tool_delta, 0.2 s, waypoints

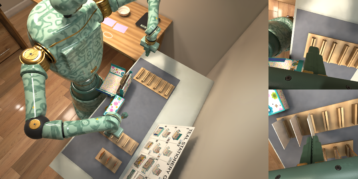R -58 926 209, -3 100 2, 83 4 -55, 1. L 149 879 723, -1 100 1, 83 1 -55, 0. Base. Camera 1875, 6 89 46, 100 -7 0

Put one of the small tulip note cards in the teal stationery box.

R504498458500500500499 L500500500 B500500500
